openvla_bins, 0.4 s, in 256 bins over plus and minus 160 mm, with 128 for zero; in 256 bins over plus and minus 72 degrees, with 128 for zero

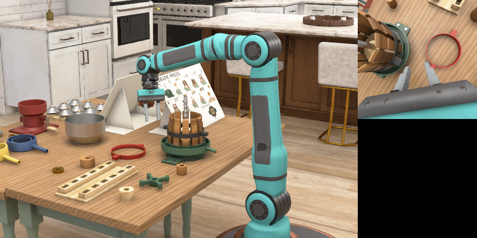R -110 -3 2382, 7 99 -7, -98 6 -19, 38. Camera 798, 0 -96 -28

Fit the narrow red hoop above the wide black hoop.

101 149 144 129 176 141 87
